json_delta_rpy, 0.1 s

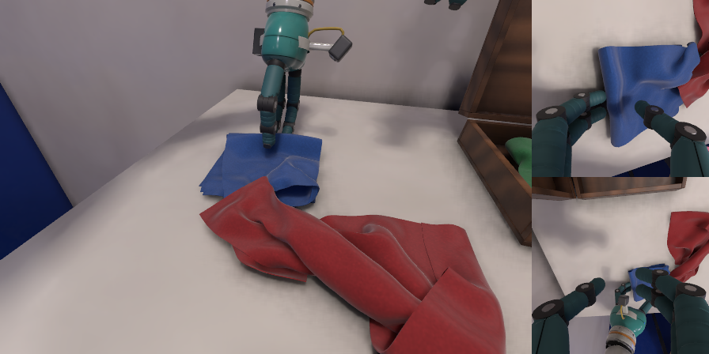R 554 -52 200, 1 17 -98, -100 4 -1, 37, tips 0 -28 145, 12 26 146, -12 27 146. L 517 113 31, -31 2 -95, -95 1 31, 34, tips 0 26 146, 12 -25 147, -12 -25 147. Base. Head 17 35. Camera 192 26 193, 78 24 -58, 30 -96 0

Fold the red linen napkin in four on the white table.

{"left": {"position": {"x": 2.1, "y": -0.4, "z": -0.2}, "rotation": {"roll": 0.1, "pitch": -0.6, "yaw": 0.0}}}
